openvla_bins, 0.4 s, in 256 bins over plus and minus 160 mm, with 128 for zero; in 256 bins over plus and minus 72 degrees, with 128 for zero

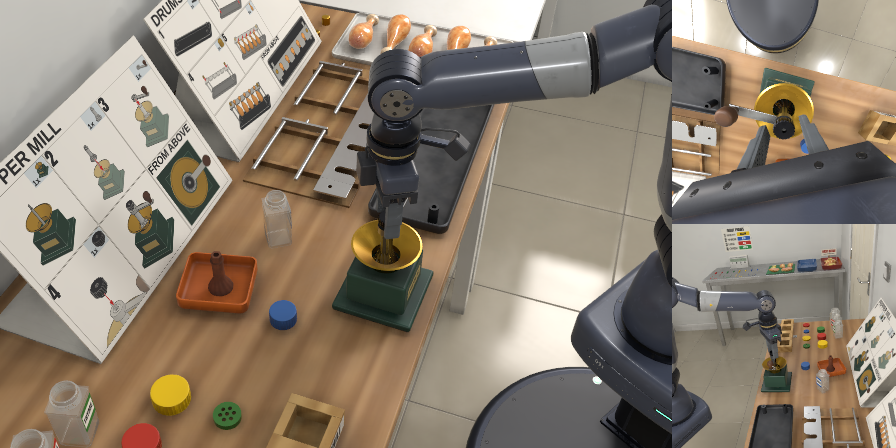R 73 -10 1162, -1 71 70, 17 69 -70, 44. Camera 976, 0 -71 -70

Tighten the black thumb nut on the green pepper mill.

129 112 112 129 122 125 103
